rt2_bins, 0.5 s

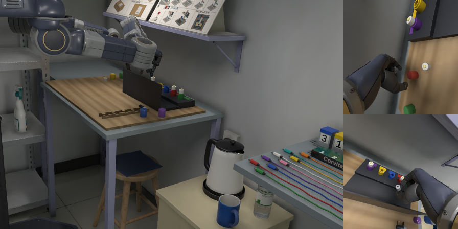R 590 77 1007, 5 11 -99, 100 -5 4, 2, tips 16 34 124, 16 58 126, 6 45 63, -10 42 56, -22 42 51. L 669 396 917, 23 36 -90, -84 54 0, 26, tips 15 -18 124, 15 -75 125, 6 -44 74, -10 -40 66, -22 -39 59. Base. Camera -171 -1325 1368, 51 79 -34, 85 -51 8

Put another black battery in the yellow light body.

0 168 161 108 198 128 120 255 128 128 128 128 128 128 128 128 128 128 128 128 128 128 128 128 128 128 128 128 128 185 128 128 128 128 128 128 128 128 128 128 128 128 128 128 128 128 128 128
